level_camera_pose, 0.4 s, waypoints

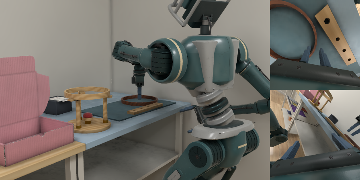R 265 474 1682, -96 19 -22, -28 -77 57, 110. L 24 378 1852, 0 100 0, 1 0 -100, 30. Base. Camera 1240, 0 18 98, 100 0 0
R566618670404519478472423557110 L506594713500600500501500400030 B500500500

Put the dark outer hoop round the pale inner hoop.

L506601713501600500501500400030
